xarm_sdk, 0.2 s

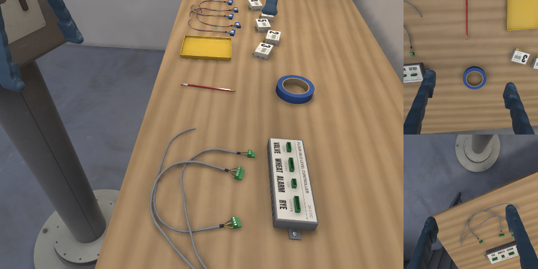R 344 -79 1182, 0 0 -100, -19 98 0, 124. L 533 431 1138, 0 0 -100, -18 98 0, 124. Camera 759 -313 1443, -34 60 -72, 86 51 1
right.set_servo_cartesian([343.7, -78.7, 1181.9, 179.9, -0.1, -169.3])
right.set_gripper_position(850)
left.set_servo_cartesian([532.6, 430.9, 1138.0, 179.9, 0.1, -169.3])
left.set_gripper_position(850)

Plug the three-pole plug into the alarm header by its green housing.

right.set_servo_cartesian([390.6, -33.4, 1147.9, 180.0, 1.4, -168.3])
right.set_gripper_position(576)
left.set_servo_cartesian([532.7, 431.0, 1138.0, 179.9, 0.1, -169.3])
